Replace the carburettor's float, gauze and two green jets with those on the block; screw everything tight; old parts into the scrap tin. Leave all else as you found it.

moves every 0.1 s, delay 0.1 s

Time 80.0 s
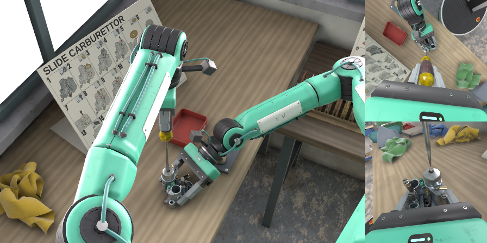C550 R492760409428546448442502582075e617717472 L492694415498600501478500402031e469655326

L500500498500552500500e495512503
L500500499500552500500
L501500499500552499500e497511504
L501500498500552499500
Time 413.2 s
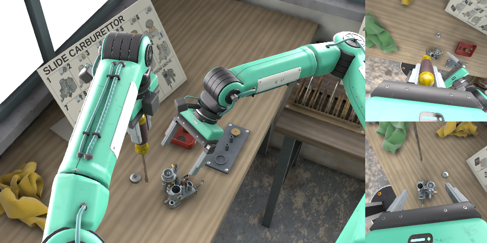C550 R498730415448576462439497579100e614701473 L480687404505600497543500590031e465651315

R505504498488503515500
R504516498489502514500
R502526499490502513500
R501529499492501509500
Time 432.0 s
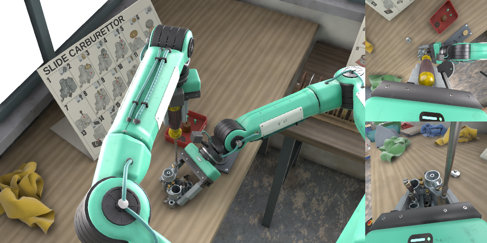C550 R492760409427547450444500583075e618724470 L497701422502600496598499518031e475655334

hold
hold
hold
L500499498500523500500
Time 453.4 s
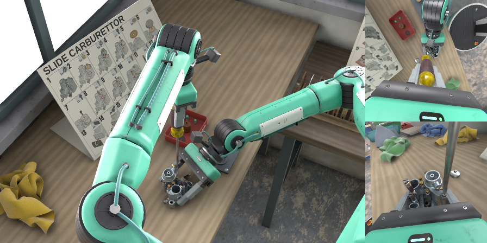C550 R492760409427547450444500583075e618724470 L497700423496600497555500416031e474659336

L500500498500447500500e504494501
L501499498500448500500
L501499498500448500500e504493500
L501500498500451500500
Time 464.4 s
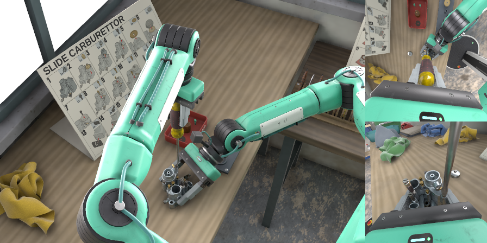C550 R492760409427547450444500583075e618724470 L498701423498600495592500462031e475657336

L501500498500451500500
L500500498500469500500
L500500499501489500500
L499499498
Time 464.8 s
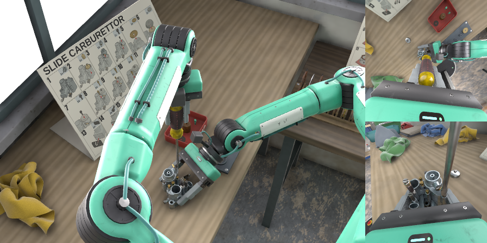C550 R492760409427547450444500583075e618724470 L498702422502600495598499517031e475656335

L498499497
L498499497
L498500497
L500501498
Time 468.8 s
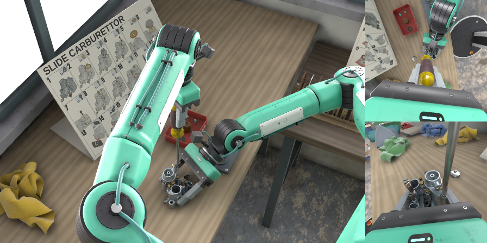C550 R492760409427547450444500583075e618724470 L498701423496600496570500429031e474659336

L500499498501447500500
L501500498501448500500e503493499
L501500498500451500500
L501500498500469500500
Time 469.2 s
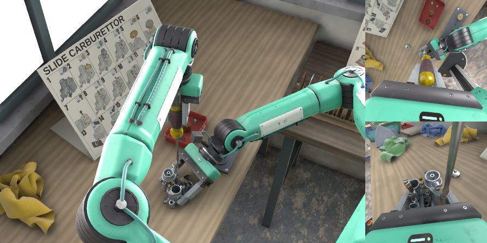C550 R492760409427547450444500583075e618724470 L498702422500600495600500499031e475656335

L500500499
L499500498
L498499497500500500500
L497499497
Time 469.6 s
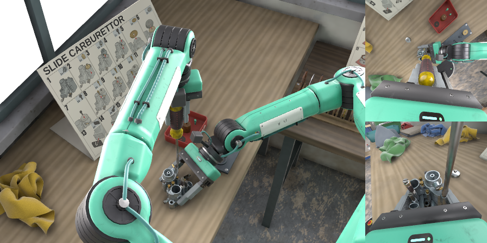C550 R492760409427547450444501583075e618724470 L498702422502600495598499517031e475656334

L498500497
L500501498
L501501499
hold
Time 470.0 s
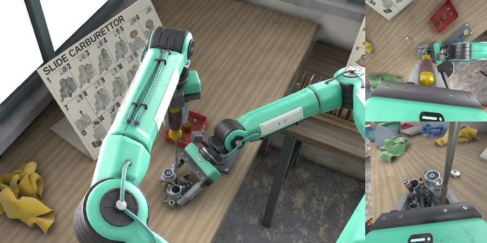C550 R492760409427547450444500583075e618724470 L497702422502600495598499518031e475656334

L501500499
hold
hold
L500500499500522500500e500504502
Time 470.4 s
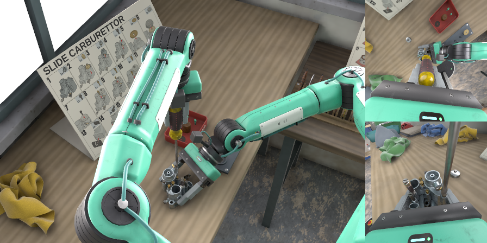C550 R492760409427547450444501583075e618724470 L497702422501600495598500518031e475656334

L500499499500545500500
L500499499500553500500e498509504
L500499499500554500500
L500499499500554499500e497509502
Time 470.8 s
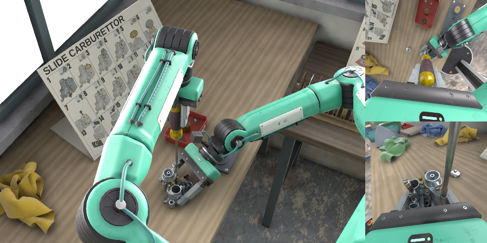C550 R492760409427547450444500583075e618724470 L497702422497600495585501447031e474659336

L500499499500553499500
L501499499500553499500e496508500
L501500499500554499500
L501500499499554499500
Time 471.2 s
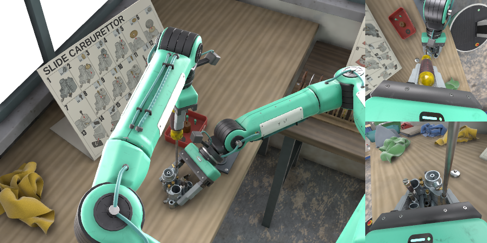C550 R492760409427547450444500583075e618724470 L497702423494600499521501402031e472662335

L501500499499554499500e495511500
L501500499499553498500
L501500499499553498500e495510499
L501500498499554499500
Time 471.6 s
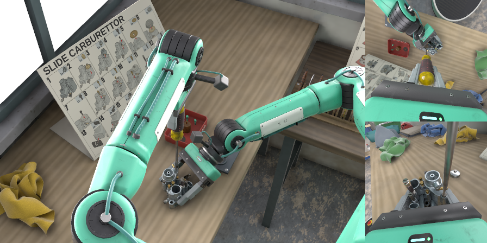C550 R492760409427547450444501583075e618724470 L497702423495600504444500417031e470666335

L501500498499554499500
L501500498499554499500e497511502
L501499498499549499500
L501496498499527500500
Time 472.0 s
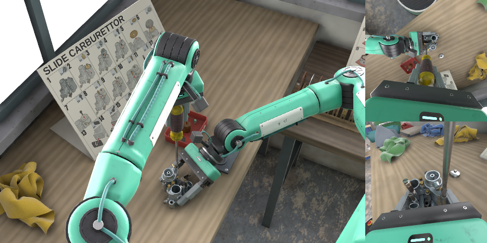C550 R492760409427547450444500583075e618724470 L498702423499600506402500481031e468670334

L500493499499501500500
L500494499500475500500e503494500
L500497498500456500500e504491500
L500498498500449500500
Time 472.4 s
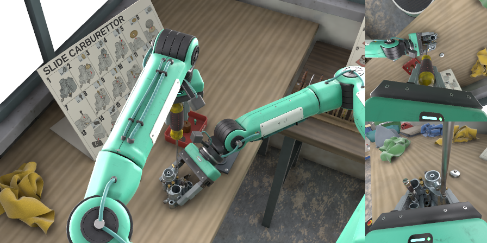C550 R492760409427547450444500583075e618724470 L497701423498600505411500454031e469667334

L500498498500448500500e505492502
L500499498500448501500
L500499498501448501500e505492502
L500499498501448500500
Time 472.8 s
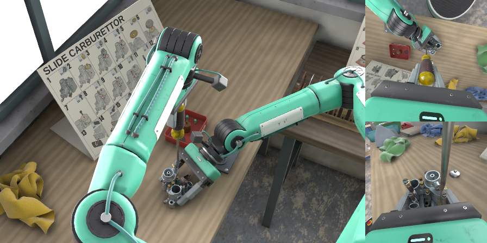C550 R492760409427547450444500583075e618724470 L498701423495600502470500405031e471664335

L499498498500447500500e506492502
L500499498500447500500
L501499498500448500500e506493502
L501500497500448500500
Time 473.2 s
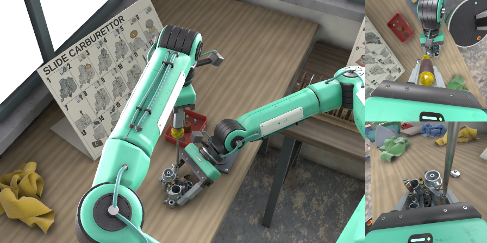C550 R492760409427547450444500583075e618724470 L497701423495600498546500411031e473660336

L501500498500447500500e505494502
L501500498500447500500
L501499498501448500500e503494499
L500500498501448500500
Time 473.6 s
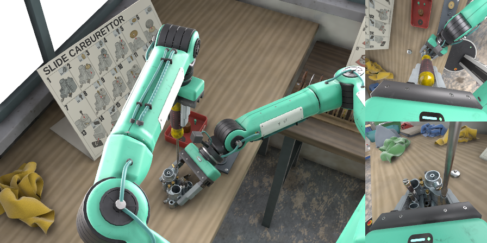C550 R492760409427547450444500583075e618724470 L498701422499600495596500471031e475657335

L500499499500451500500e503495500
L500500499500469500500
L501500499500489500500
L499500497
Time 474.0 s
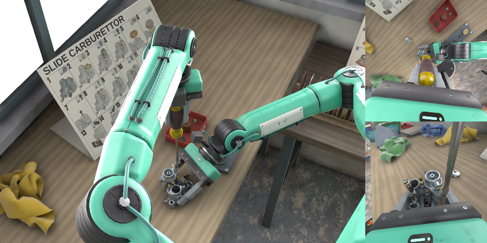C550 R492760409427547450444500583075e618724470 L498702423501600495598500518031e475655335

hold
L498500497
L498500497
L499500498
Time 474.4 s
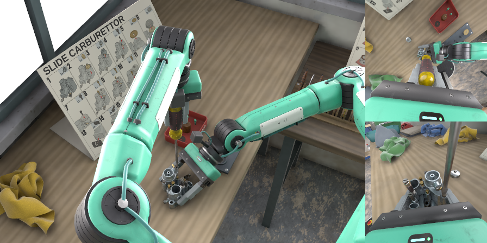C550 R492760409427547450444500583075e618724470 L497702422502600495598499517031e474656334

L501501499
hold
hold
hold
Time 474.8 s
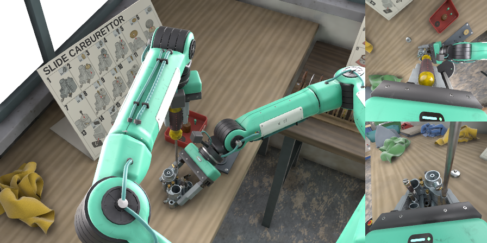C550 R492760409427547450444501583075e618724470 L498702422501600495598500517031e475656335

L500500498500517500500
L500499499500535500500e500506503
L500499499500542500500
L501499499500542500500
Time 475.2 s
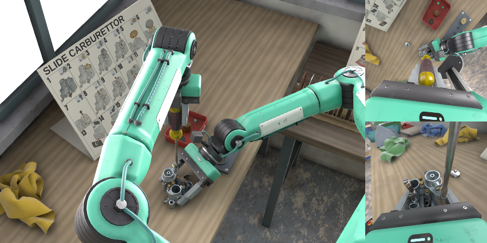C550 R492760409427547450444500583075e618724470 L497702422499600495597500477031e474657335

L500499499500542500500e498507502
L500499499500542499500
L500499499500542499500e497507501
L501500499500540499500
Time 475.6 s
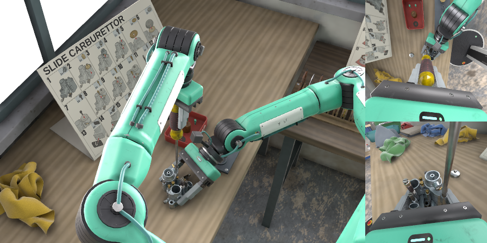C550 R492760409427547450444500583075e618724470 L497702422495600497565500424031e473660336

L501499499500530499500
L501499499500519499500
L501499498500514499500
L501499498500514499500e499502500
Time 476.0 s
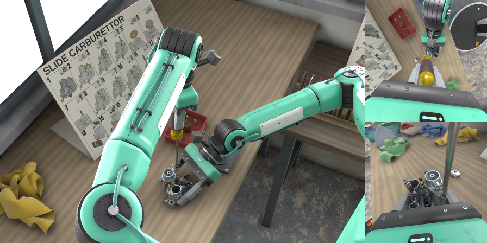C550 R492760409427547450444500583075e618724470 L497702423494600498534501406031e472662336

L501499498500514498500
L501499499500514498500
L500500499499513499500
L500500498499513499500
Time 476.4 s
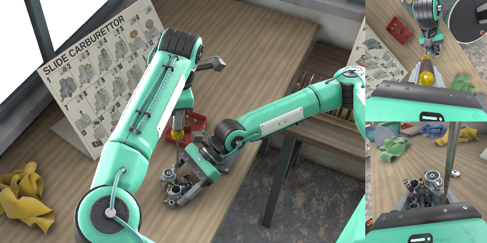C550 R492760409427547450444500583075e618724470 L497702423494600500514501401031e472663335

L500500498499514500500
L501499498499514500500
L500499498499513499500e500502500
L500499498499513499500
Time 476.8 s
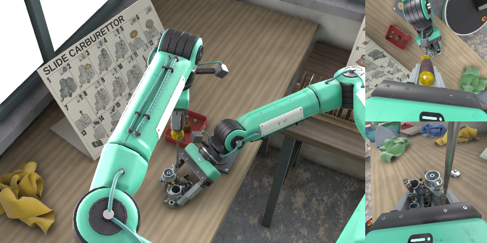C550 R492760409427547450444500583075e618724470 L497702423494600501493501400031e471663335

L500499498499514499500
L501500498499514500500
L501500498499513500500
L500499498499514500500
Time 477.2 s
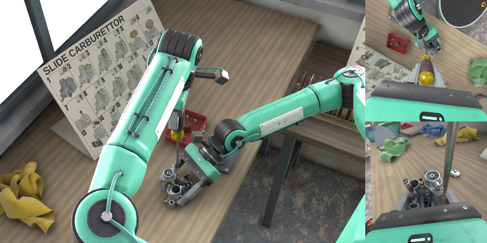C550 R492760409427547450444500583075e618724470 L497702423494600502473501404031e471664335

L500499498499514499500
L500499498499513499500
L501500498499510500500e501500501
L501500498499507500500
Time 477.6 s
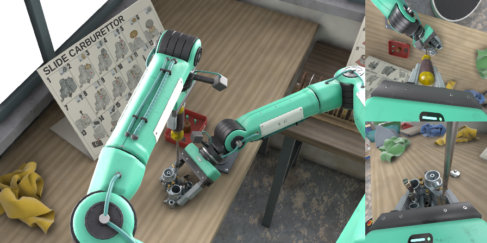C550 R492760409427547450444500583075e619724470 L497702423495600503457501410031e470665335

L501499498499506500500
L500499498499506500500
L500500498499505500500
L500500498500505500500
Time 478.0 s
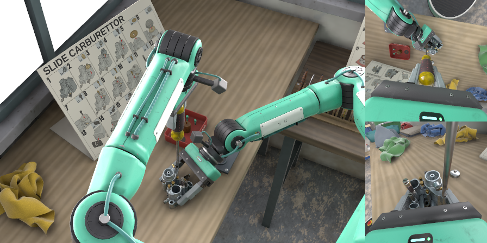C550 R492760409427547450444500583075e618724470 L497702423495600503450501413031e470665335

L500499498499505500500
L500499498499506500500
L501500498499506500500
R500499499500500500500 L500499498500500500500
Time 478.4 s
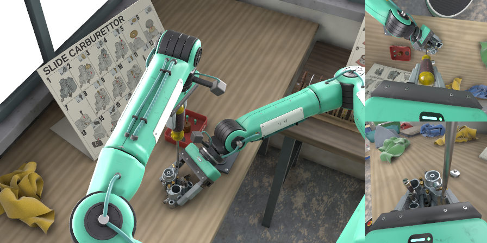C550 R492760409426547451445501583075e619724470 L497702423496600504445501416031e470666334

hold
R500499498
hold
hold
L500499499499497501500
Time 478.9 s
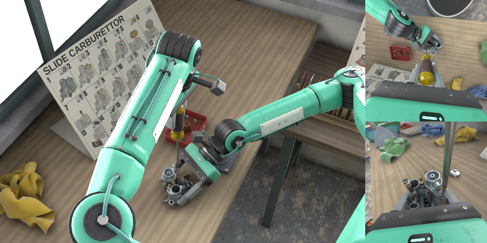C550 R492760409427547451444501583075e619724470 L497702423496600504446501416031e470666334

L501499500499494501500
L500498499499493501500
L500498498500493500500
L500498498
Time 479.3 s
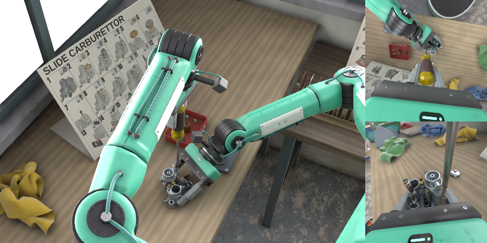C550 R492760409427547450444501583075e618724470 L497702423494600502453499412031e471665335

hold
hold
L500492498
L500484498
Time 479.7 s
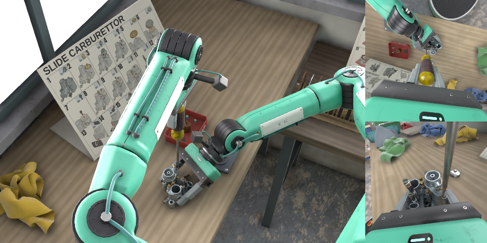C550 R492760409427547450444501583075e619724470 L497702423495600502455500411031e471665335

L501478499
L500477498500496500500
L496484492500480500500e502488495
L493494486501463500500e497489490
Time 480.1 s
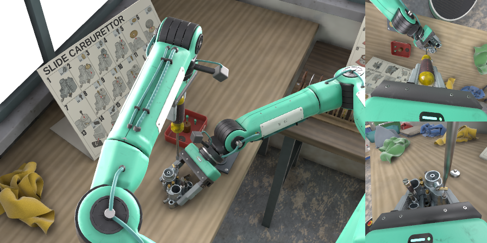C550 R492760409427547450444501583075e618724470 L497693423495600502461500408031e472660335

L491498482501455500500e494493488
L491499482500454500500e494495489
L491498483500454500500e495494489
L491499483500453500500e495493489
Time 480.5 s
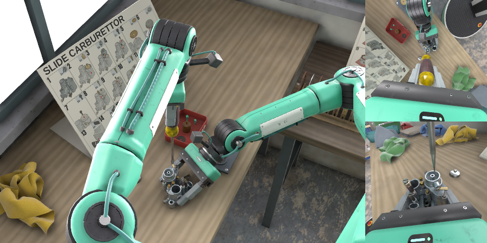C550 R492760409427547450444501583075e619724470 L493693416495600499526500403031e470657329

L492499483500453500500e495494488
L493499484500453500500e495494489
L496503489500453500500e498495493
L499507495500453500500e500497497
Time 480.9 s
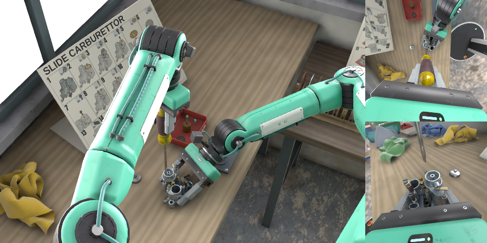C550 R492760409427547451444501583075e619724470 L490693410497600496582500443031e468654323

L501508498500454500500e501498500
L501507499500454500500e501497499
L501507498500453501500e502496498
L501506498500453501500e502495498
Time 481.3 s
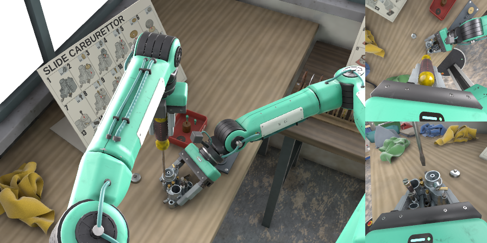C550 R492760409427547450444501583075e619724470 L490697410501600494600500510031e468652322

L500505499501453500500e501495497
L500504499501453500500e502493496
L501502499501454500500e503492496
L501500499501457500500
